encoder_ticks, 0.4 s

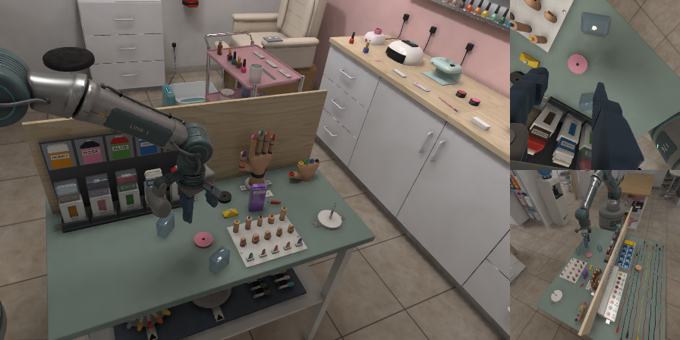R joints 43 45 77 3 60 -116, 511 -436 149, 1 6 -100, -95 32 1, 71. Torso joints 157. Base. Camera -51 -821 878, 73 28 -63, 44 -89 12
2540,2560,2921,2082,2732,729,71,157,0,0,2048

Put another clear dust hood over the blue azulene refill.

2613,2645,2804,2070,2758,570,71,157,0,0,2048
